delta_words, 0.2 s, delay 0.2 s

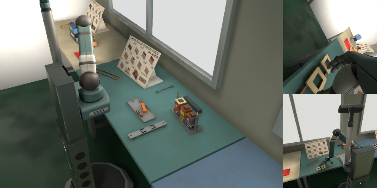R -365 1090 1645, 27 95 18, -54 0 84, 61, tips 15 9 125, 24 85 125, 7 85 126. Base. Camera 1994, 0 59 81, 100 1 0

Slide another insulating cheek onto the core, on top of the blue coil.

R right 2 down 14 away 2 tipaway 0 open 2t500499499i500501500m499501500 B500500500
